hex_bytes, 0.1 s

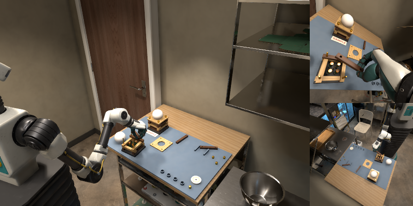R -132 826 1096, 0 100 2, 85 -1 53, 12, tips 15 33 124, 24 60 125, 6 60 126, -10 43 56, -22 42 51. Base. Camera 983, -2 48 87, 100 5 0

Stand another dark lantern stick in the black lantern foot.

8217DE7FA805802772FFF800800800800800800800800800800800800800800800800800800
